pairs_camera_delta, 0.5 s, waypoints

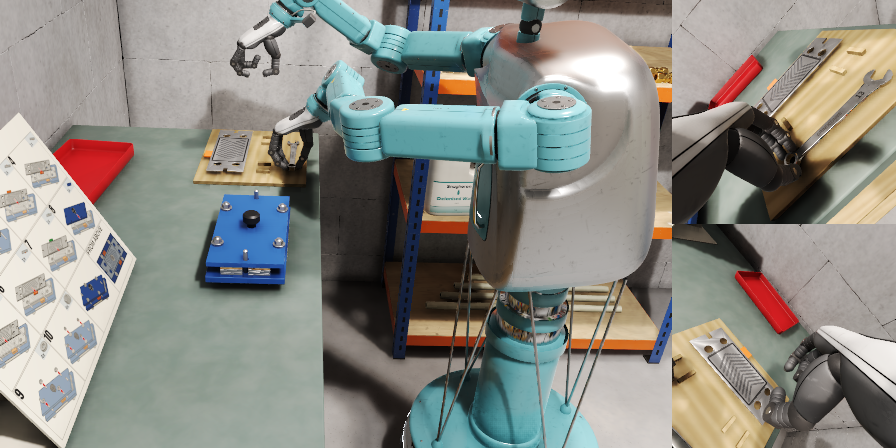R -180 -329 1514, -5 87 49, -98 6 -20, 15, tips 17 26 106, 17 68 108, 6 44 74. L -98 -134 1483, -4 88 48, 100 7 -4, 15, tips 15 -31 124, 24 -62 125, 6 -61 125. Base. Camera 635, 5 -87 -49

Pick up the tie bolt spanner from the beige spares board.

R: position x=+0 y=+0 z=-1 grip=-1 thumb thumb_x=+0 thumb_y=+0 thumb_z=+0 index index_x=+0 index_y=+0 index_z=+0 middle middle_x=+0 middle_y=+0 middle_z=-1 | L: position x=+1 y=+33 z=-60 rotation rx=+0.0 ry=+0.0 rz=-0.1 grip=-15 thumb thumb_x=+1 thumb_y=-7 thumb_z=-2 index index_x=-1 index_y=+4 index_z=+0 middle middle_x=+0 middle_y=+4 middle_z=-1 | base forward=+0 left=+0 turn_left=+0.0
